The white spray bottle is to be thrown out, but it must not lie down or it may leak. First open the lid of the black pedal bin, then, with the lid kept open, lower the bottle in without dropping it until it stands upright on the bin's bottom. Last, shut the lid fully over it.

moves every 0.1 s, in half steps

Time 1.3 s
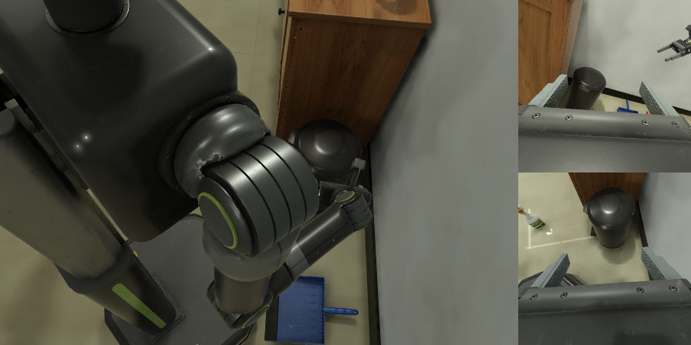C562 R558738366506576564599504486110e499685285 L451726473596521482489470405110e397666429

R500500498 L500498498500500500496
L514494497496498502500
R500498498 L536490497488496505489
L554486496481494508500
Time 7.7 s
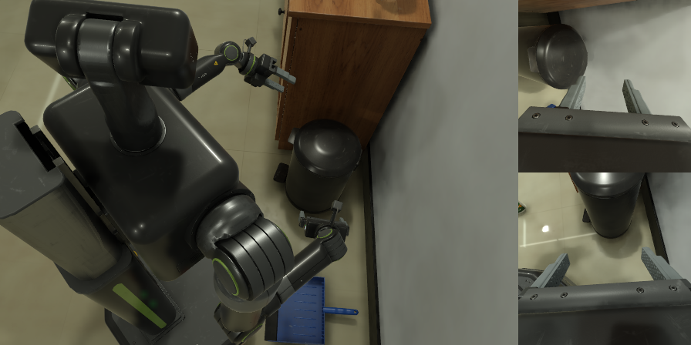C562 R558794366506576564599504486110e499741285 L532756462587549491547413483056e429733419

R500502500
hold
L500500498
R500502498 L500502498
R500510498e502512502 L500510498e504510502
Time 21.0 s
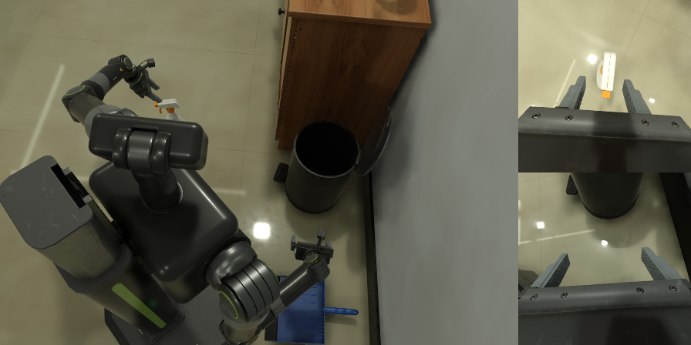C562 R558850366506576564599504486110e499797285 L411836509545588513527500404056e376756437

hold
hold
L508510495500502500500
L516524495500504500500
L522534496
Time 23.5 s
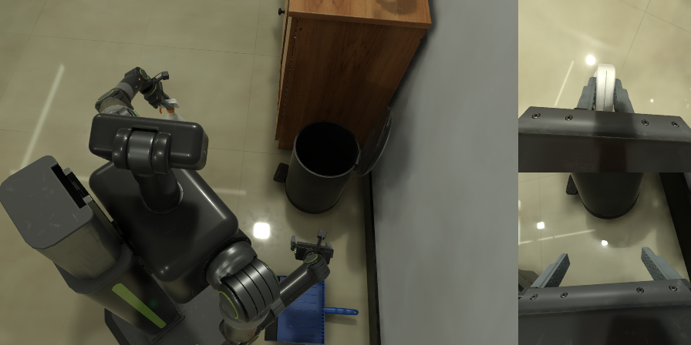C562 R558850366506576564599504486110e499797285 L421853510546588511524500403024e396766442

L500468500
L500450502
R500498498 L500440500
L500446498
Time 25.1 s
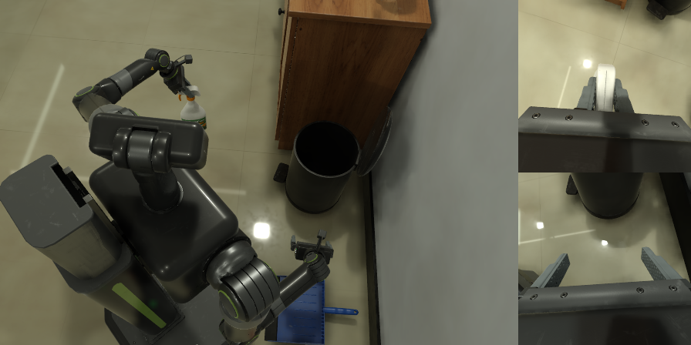C562 R558850366506576564599504486110e499797285 L446823503545589506515499401024e383759440

L586430471502508496500
L584432471500508496500
L584432471502508498500
L584430469502508498500
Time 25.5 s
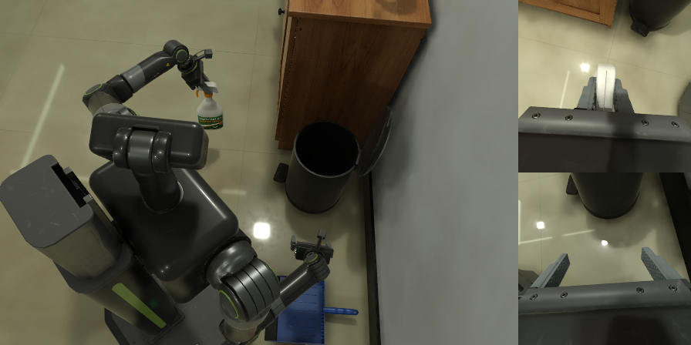C562 R558850366506576564599504486110e499797285 L467807497545589504509500400024e390761443

L582430467500508496500
L582430469500506496500
L582432469502506498500
L584430465502508498500
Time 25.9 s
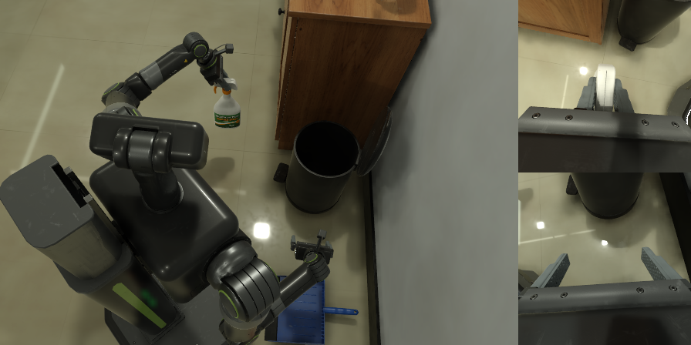C562 R558850366506576564599504486110e499797285 L485793490545589501503500400024e403764447

L583430463502508496500
L584432465502506496500
L582434465500506496500
L583432463500506496500
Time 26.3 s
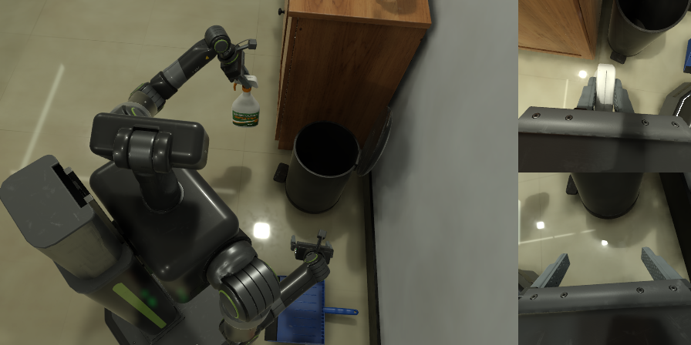C562 R558850366506576564599504486110e499797285 L503780482546589499498500400024e423766450

L583434461500506498500
L583436461502508498500
L585438461502508496500
L587442461500506494500
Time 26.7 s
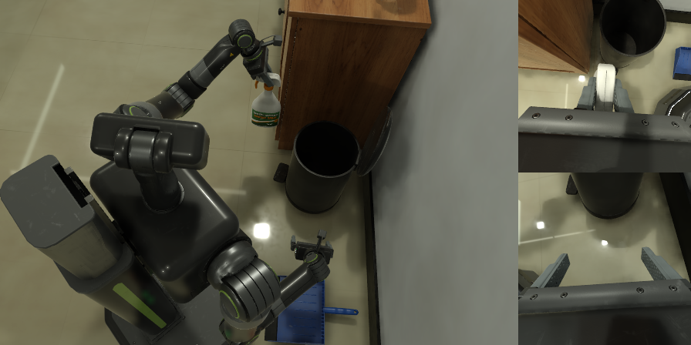C562 R558850366506576564599504486110e499797285 L522767474546589497493501400024e447764449

L589448461500506496500
L591454459500508498500
L593462456500510498500
L595472454500510496500
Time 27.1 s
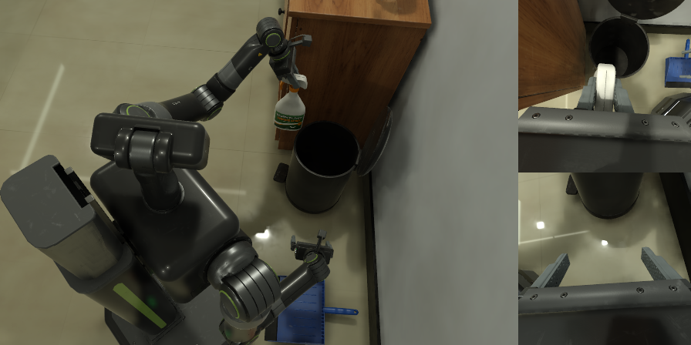C562 R558850366506576564599504486110e499797285 L542758465546588494487500401024e469759443

L593488453500508498500
L592500451498510498500
L589516453498512498500
L583530455500510500500
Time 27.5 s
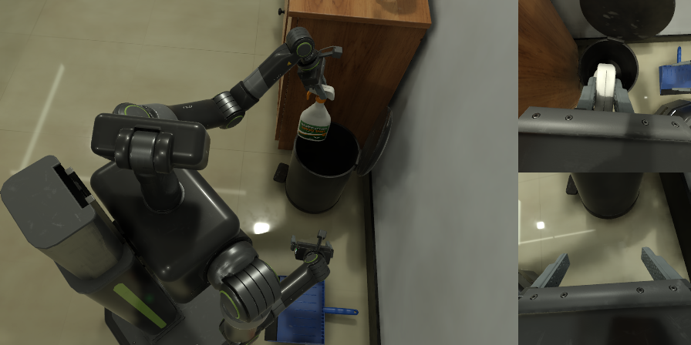C562 R558850366506576564599504486110e499797285 L563760455547588490479500402024e485754433

L573548458500512500500
L563562461500514500500
L546578470498512500500
L532584479498512500500
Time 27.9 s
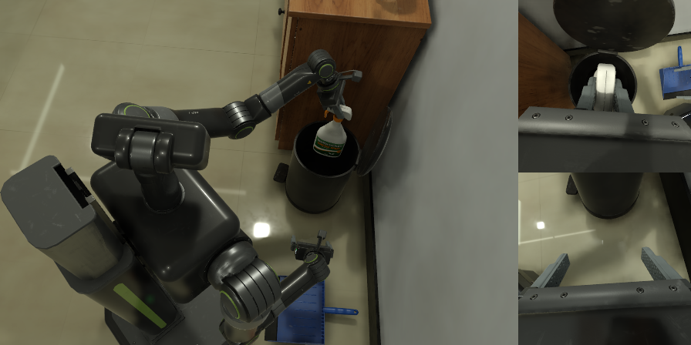C562 R558850366506576564599504486110e499797285 L576772448546588487471501404024e492754424

L517590489500510500500
L506590496500508502500
L496588498
L494584500
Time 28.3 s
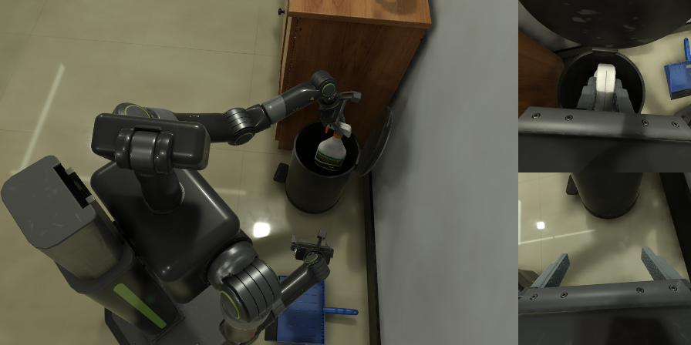C562 R558850366506576564599504486110e499797285 L581793445544588484464501407024e492757421

L494584502
L494582502
L494568502
L496550500
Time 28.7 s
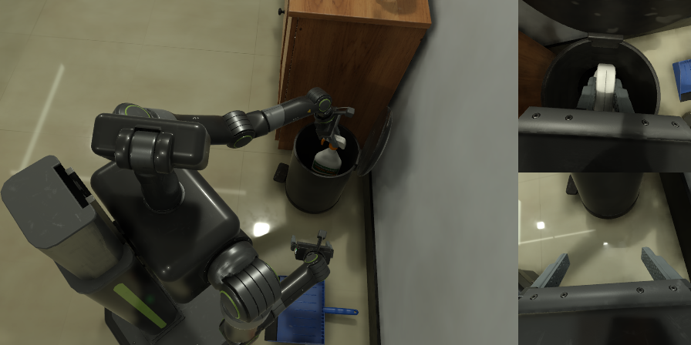C562 R558850366506576564599504486110e499797285 L580814445544588483464500407024e491758420

L496522502
L494502502
L496492502
hold
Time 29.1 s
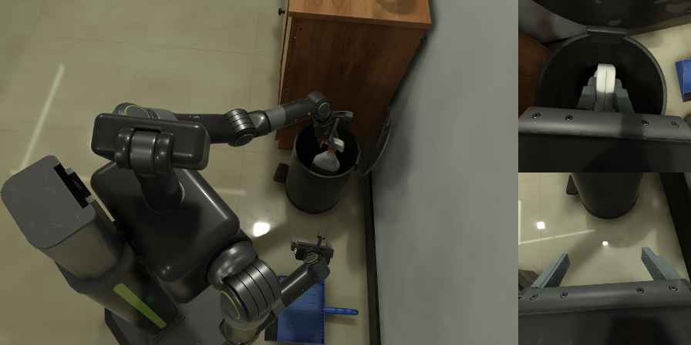C562 R558850366506576564599504486110e499797285 L580818445544588483464500407024e492757420

hold
R500506500e502508502 L496500500e502504502
R500520500e502522502 L496514500e502518502
R498532500e502536500 L498528500e502530502
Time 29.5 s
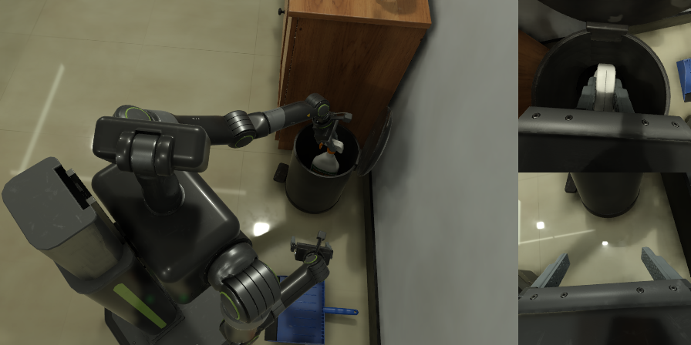C562 R558854366506576564599504486110e499799285 L580821445544588483464500407024e492759420

R498544498e502542502 L498538498e504534502
R500550498e504540502 L498544500e506532502
R500544500e504540502 L498538500e504532502
R500538500e502540502 L498532500e504534502
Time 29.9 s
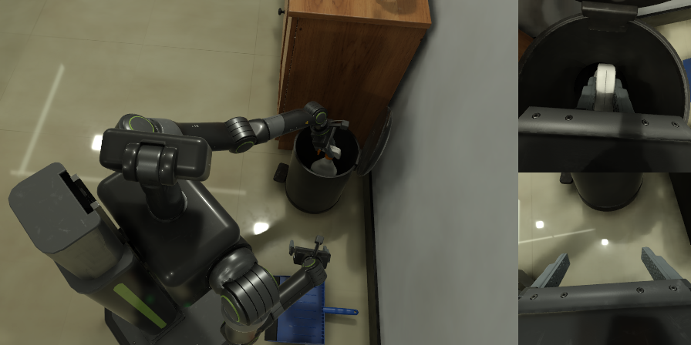C562 R558864366506576564599504486110e499808285 L580832445544588483464500407024e493767421

R500536500e502540502 L498528500e502536502
R500536500e502540500 L498530498e502538502
R500538500e502540502 L498534498e502536502
R498538500e502540502 L498534500e502536502
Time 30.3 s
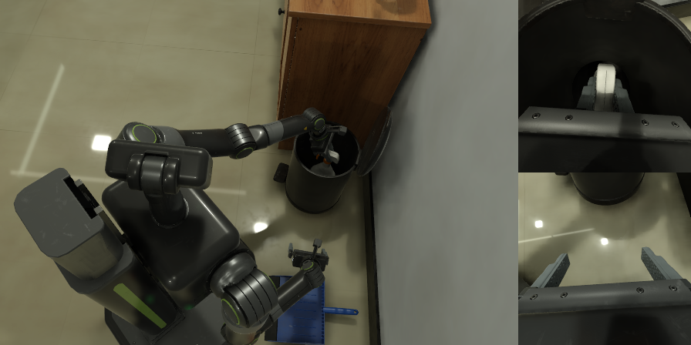C562 R558873366506576564599504486110e499817285 L580841445544588483464500407024e493776421

R498538500e502540500 L498532500e502538502
R500536500e502542500 L496530500e502538502
R500530500e502540500 L498524500e500540500
R500518500e500534500 L498514500e498536500
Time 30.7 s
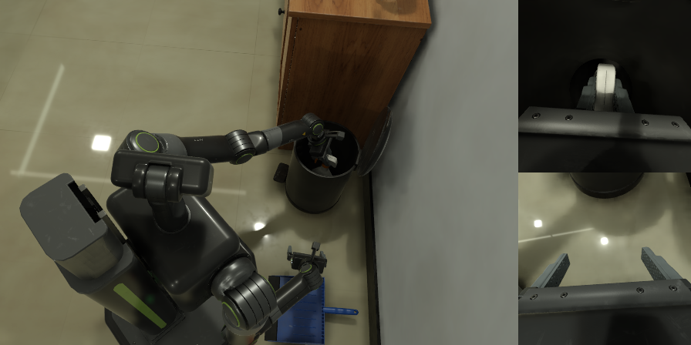C562 R558880366506576564599504486110e499826285 L580847445544588483464500407024e493785421

hold
hold
hold
hold
hold
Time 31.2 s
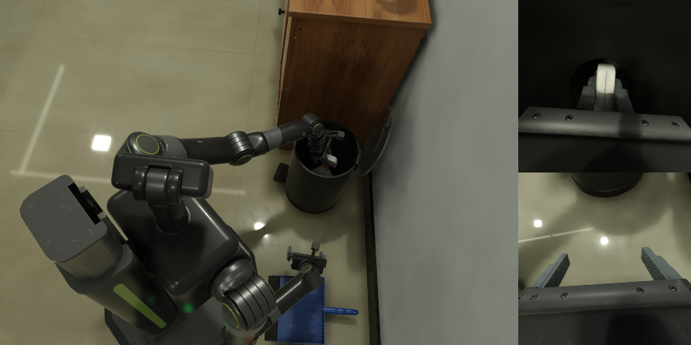C562 R558881366506576564599504486110e499828285 L580847445544588483464500407024e492787421

L498504498500500500531
hold
hold
hold
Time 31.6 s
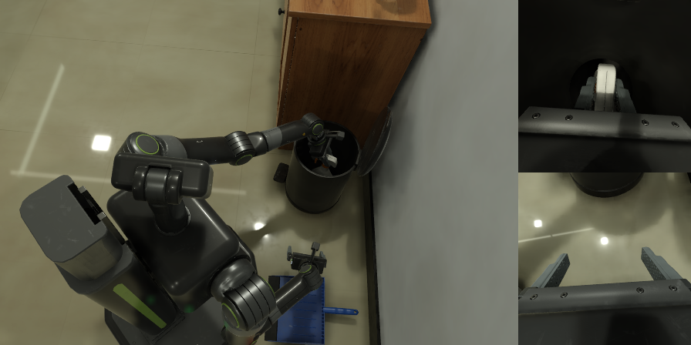C562 R558881366506576564599504486110e499828285 L580848445544588483464500407035e493787421

L500500498
hold
hold
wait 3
L496500498
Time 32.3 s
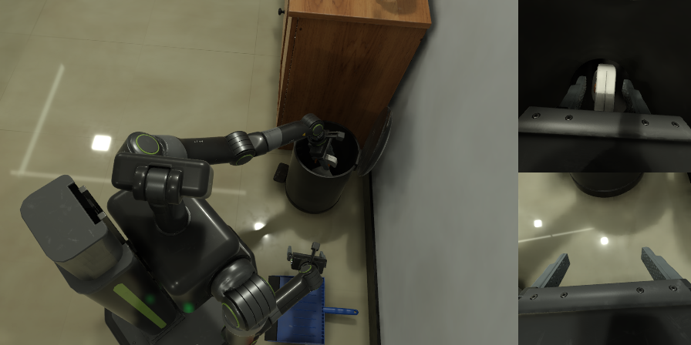C562 R558881366506576564599504486110e499828285 L580848445544588483464500407055e493787421

hold
hold
hold
L498478500
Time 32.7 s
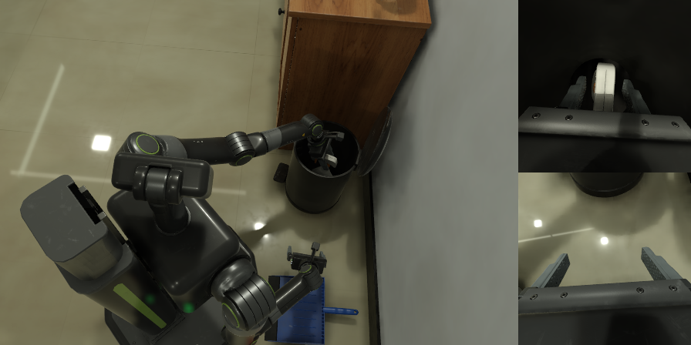C562 R558881366506576564599504486110e499828285 L580849445544588483464500407055e492787421

L498458500
L498446500502502500500
L498438498504506498500
L500432500508512495500
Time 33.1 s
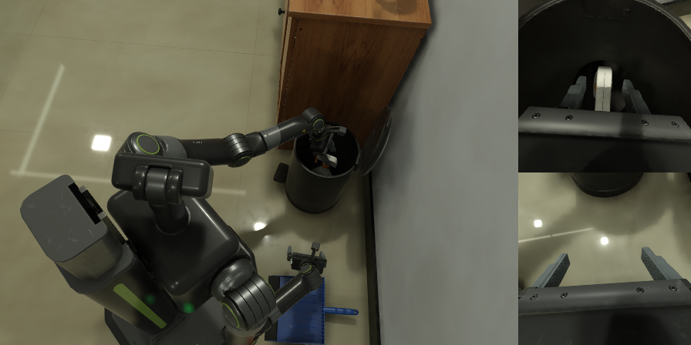C562 R558881366506576564599504486110e499828285 L580839445544588484463501407055e491789420

L502430500513518493503
L504430500517524491500
L504432500517528491504
L508430501517528491500
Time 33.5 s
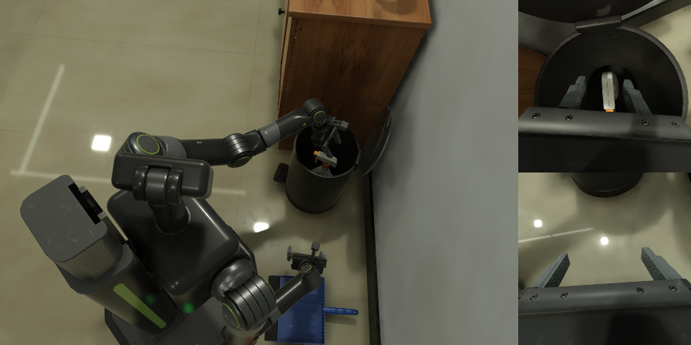C562 R558881366506576564599504486110e499828285 L581824445547587486450513414056e491789420

L510430499519528490500
L510430499519528490500
L510428499519528488503
L510428499519528488500
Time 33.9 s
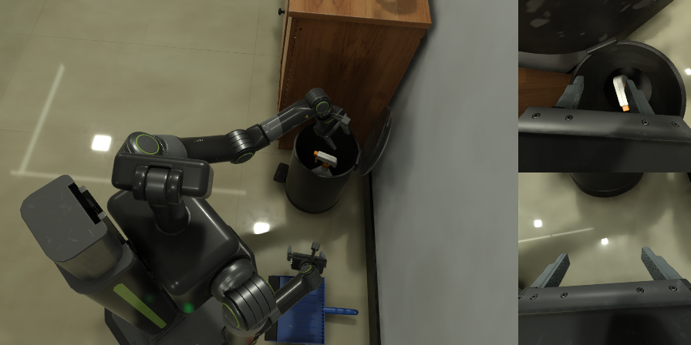C562 R558881366506576564599504486110e499828285 L583809445550586488435529430062e493785422

L510430497519528490500
L512430497519528490500
L512430495519528488503
L512430495519528488500
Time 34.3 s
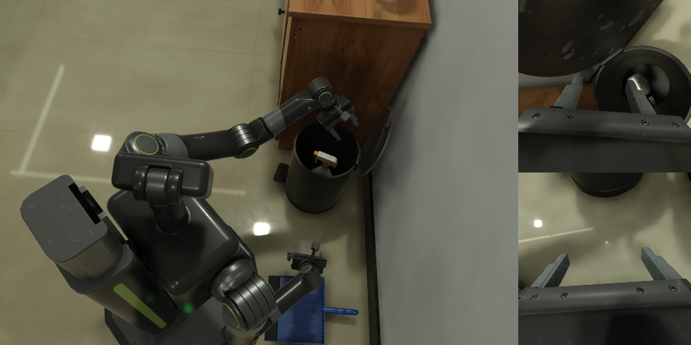C562 R558881366506576564599504486110e499828285 L586792445556582490424545454065e496779424

L510430495519528490500
L510430495519528488500
L512432495519528488500
L513436493519526490500
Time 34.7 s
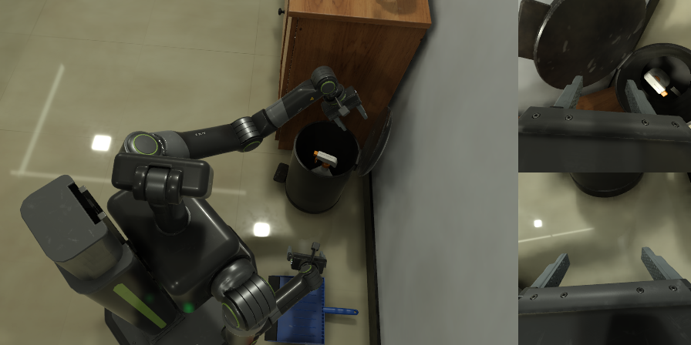C562 R558881366506576564599504486110e499828285 L588777444560579489421557478065e499772426

L515438491519526488503
L519442488519528488500
L525448486519528490500
L532460479519526490500
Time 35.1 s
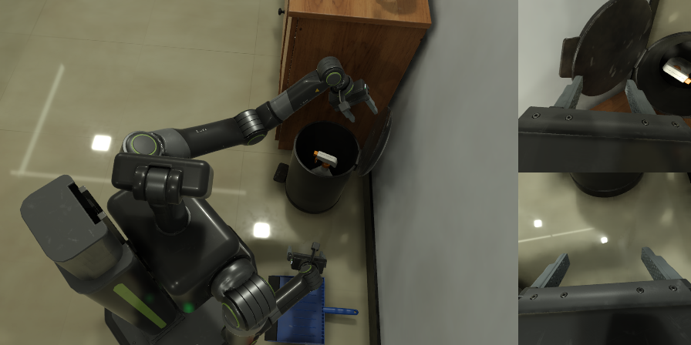C562 R558881366506576564599504486110e499828285 L593765441564576488424564504065e502764427

L538470477519526490500
L538482477517522493500
L533488481513516493500
L517494489508510495500
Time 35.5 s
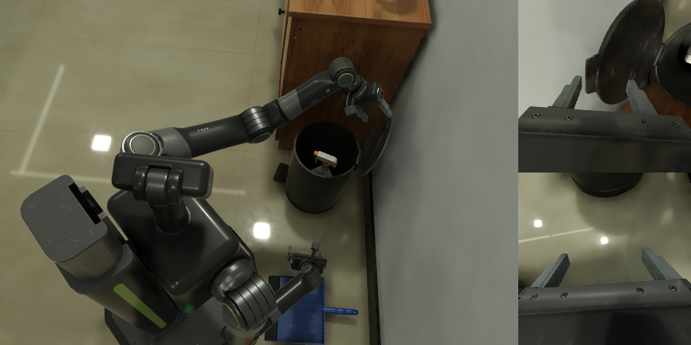C562 R558881366506576564599504486110e499828285 L602760437566574487430567525068e506757423

L504496496
hold
hold
L506510498
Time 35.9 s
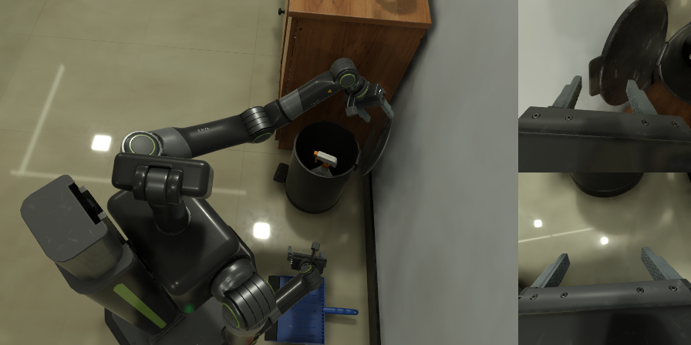C562 R558881366506576564599504486110e499828285 L602760436566574486431567527068e506756423

L516520497
L522524494
L520524494
L510518497
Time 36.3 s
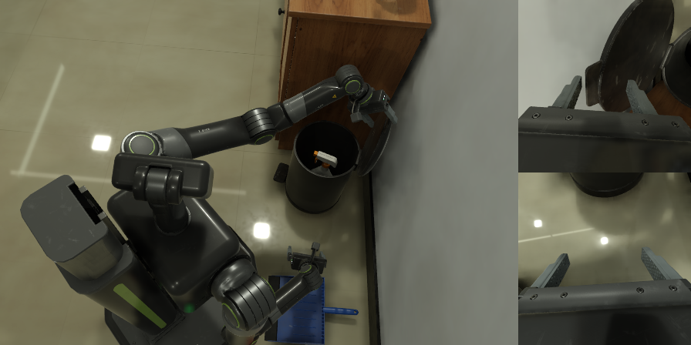C562 R558881366506576564599504486110e499828285 L607766435566574486431567527068e507755421

L498510500500498498497
L479502508500498496500
L457496515500500496500
L440494523500500494500
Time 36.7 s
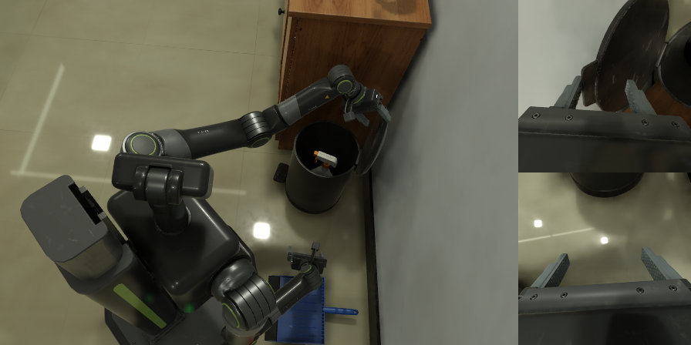C562 R558881366506576564599504486110e499828285 L603766437568572487432569526065e505761422

L428500526497498492493
L418506531497498492500
L412514533499498492497
L410520533499498492500
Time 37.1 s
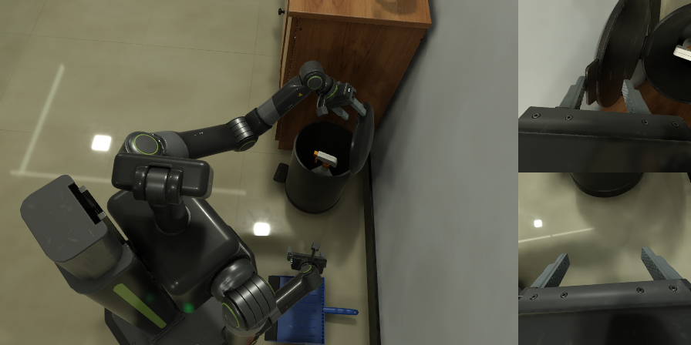C562 R558881366506576564599504486110e499828285 L583768444573567488437574524055e494777428

L412528531497498492500
L416536531497498492500
L420544530499500492500
L424552528499500492500
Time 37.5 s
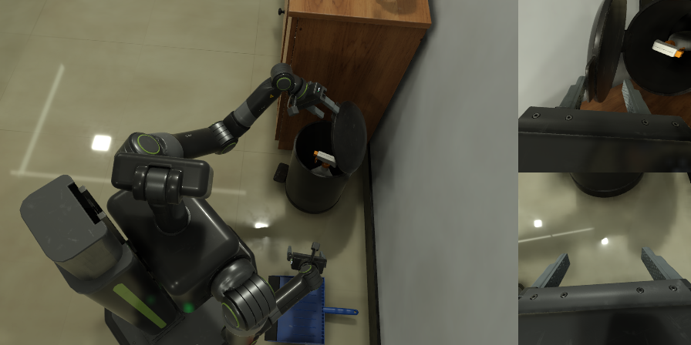C562 R558881366506576564599504486110e499828285 L567776450577563488441577523055e478792434

L430558526497498492500
L438566523497498492500
L447574520499498492500
L455580516499498492500
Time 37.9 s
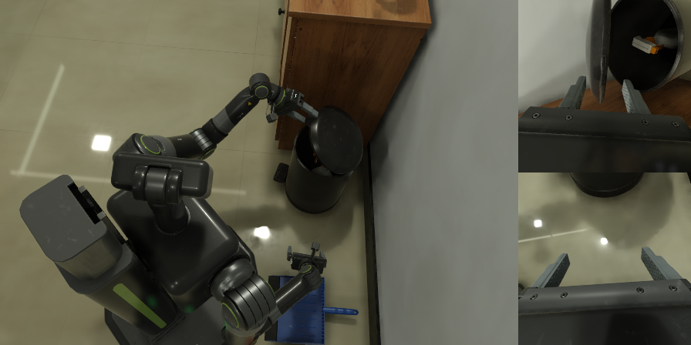C562 R558881366506576564599504486110e499828285 L553793456581557489446581521055e460804434

L463584511497498492500
L471582510497498492500
L479578508499498492500
L486570505500498494500
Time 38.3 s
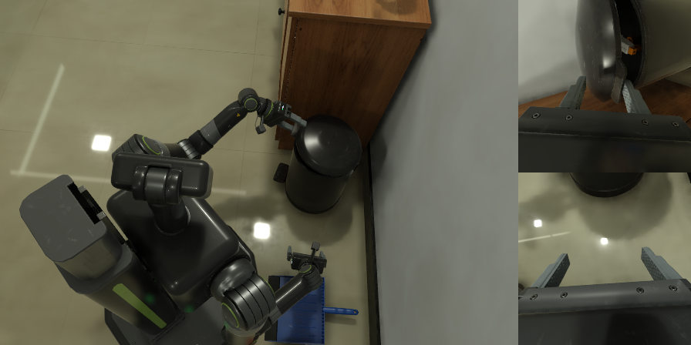C562 R558881366506576564599504486110e499828285 L547811458585552489450585519055e447813428

L490560503500498494500
L494548500
L496538500500498498500
L500526500500498498500
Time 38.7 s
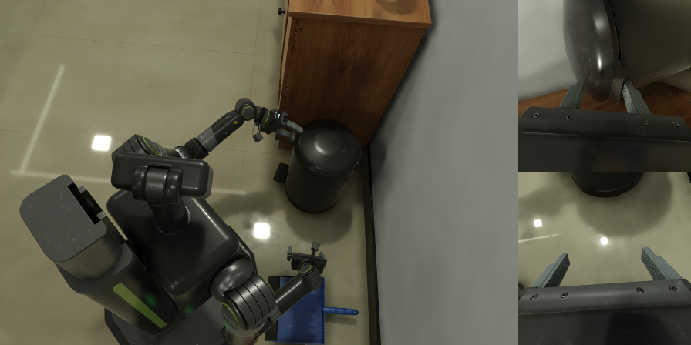C562 R558881366506576564599504486110e499828285 L546821458586550490453586518055e443816423

L500518498500500498500
L500510498
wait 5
L500498500
hold
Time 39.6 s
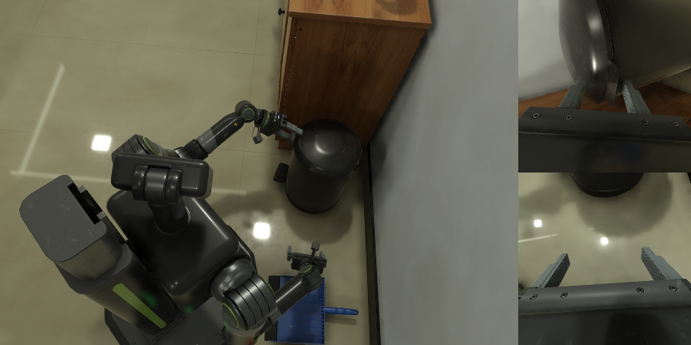C562 R558881366506576564599504486110e499828285 L546823458587549490453586518055e442817422

hold
L490492501
L478484504
L468476507
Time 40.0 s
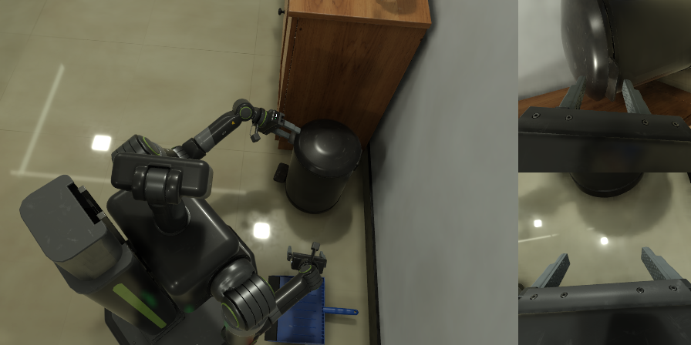C562 R558881366506576564599504486110e499828285 L544821459587549490453586518055e440817423

L460466507
L456450507
L456438505
L462428505
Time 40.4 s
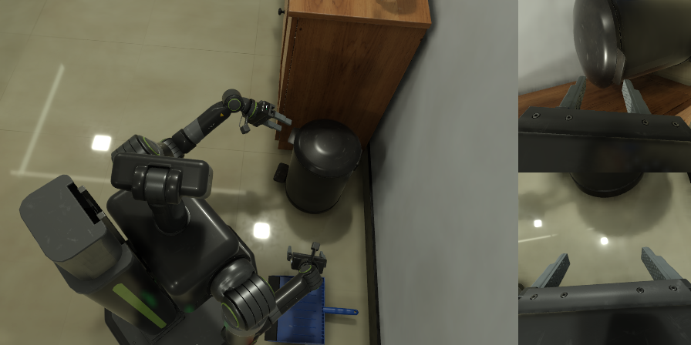C562 R558881366506576564599504486110e499828285 L535811460587549490453586518055e432814429

L468424503
L476428502
L484444501
L494468500
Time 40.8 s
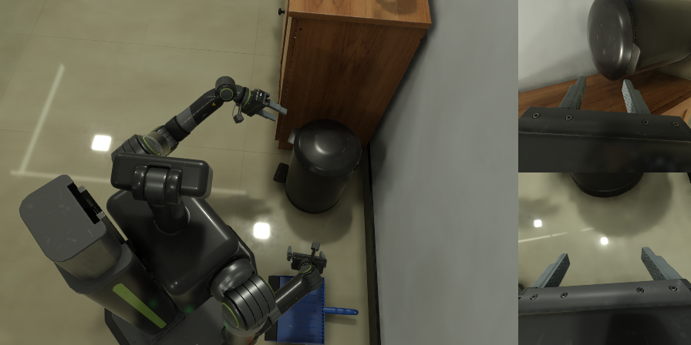C562 R558881366506576564599504486110e499828285 L529796461586549490453586518055e427808438

L498488498
hold
hold
hold
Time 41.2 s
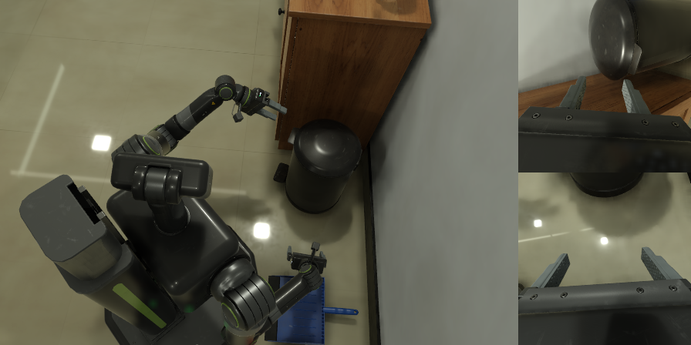C562 R558881366506576564599504486110e499828285 L529795461586549490453586518055e427807439

hold
hold
hold
hold
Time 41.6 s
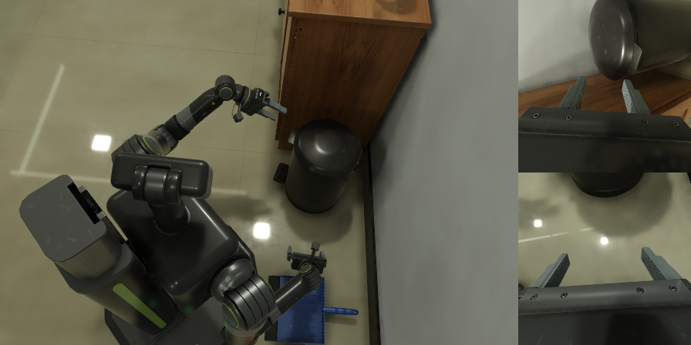C562 R558881366506576564599504486110e499828285 L529795461587549490453586518055e427807439

done
